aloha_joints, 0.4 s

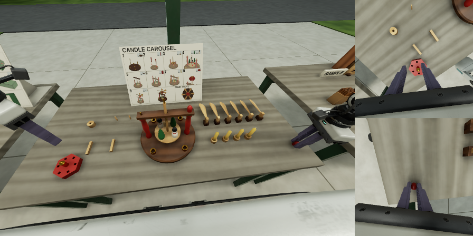R joints 102 95 -117 96 -93 76 -74, 332 -563 18, 0 0 -100, 97 -25 0, 17. L joints 118 80 -113 113 -84 93 3, 381 400 148, 0 0 -100, -49 -87 0, 46. Torso joints 298. Base. Head -6 52. Camera 145 -7 501, 62 -6 -78, -10 -100 0
[2.063, 1.395, -1.968, 1.972, -1.458, 1.621, 0.046, 0.36, 1.785, 1.664, -2.038, 1.682, -1.620, 1.320, -1.294, 0.14, 0.298, 0.000, 0.000, 0.000, -0.098, 0.900]

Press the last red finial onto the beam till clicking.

[2.062, 1.396, -1.968, 1.971, -1.458, 1.621, 0.046, 0.36, 1.802, 1.673, -1.991, 1.729, -1.624, 1.387, -1.257, 0.01, 0.298, 0.000, 0.000, 0.000, -0.098, 0.900]
